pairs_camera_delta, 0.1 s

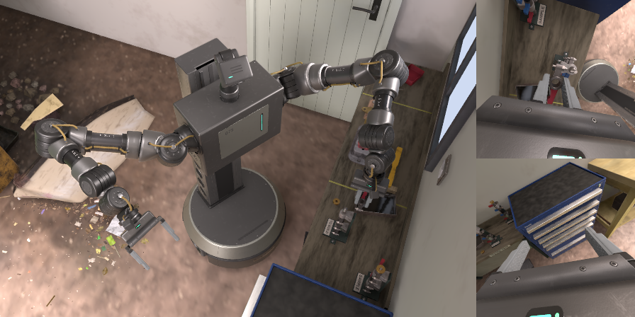R -234 284 1289, 65 75 11, -69 65 -33, 110. L 427 149 1457, -6 71 70, -92 -32 25, 25. Base. Camera 1560, -4 -54 -84

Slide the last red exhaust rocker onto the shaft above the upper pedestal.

R: position x=+0 y=+0 z=+0 | L: position x=-9 y=+0 z=+1 grip=-6 | base forward=+0 left=+0 turn_left=+0.0
